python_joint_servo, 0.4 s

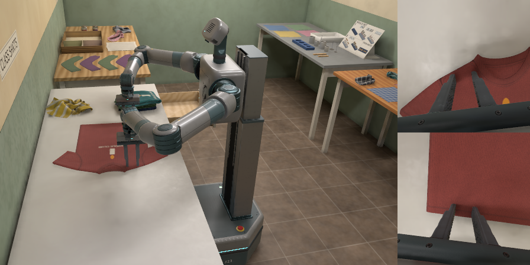R joints 86 49 -96 122 83 -84 -14, 502 -232 797, 0 0 -100, 100 -5 0, 38. L joints 87 44 -97 119 84 -83 -18, 520 202 797, 0 0 -100, 100 -5 0, 38. Torso joints 608. Base. Camera 599 1710 1805, -23 -84 -49, -97 24 4
right.servo_j([1.500, 0.860, -1.675, 2.138, 1.442, -1.462, -0.237])
right.gripper.move(0.038)
left.servo_j([1.521, 0.775, -1.696, 2.075, 1.460, -1.447, -0.311])
left.gripper.move(0.038)
torso.move(0.608)
base.move(0.000, 0.000, 0.000)

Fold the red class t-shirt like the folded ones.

right.servo_j([1.495, 0.859, -1.677, 2.136, 1.436, -1.459, -0.237])
left.servo_j([1.511, 0.775, -1.699, 2.071, 1.449, -1.441, -0.312])
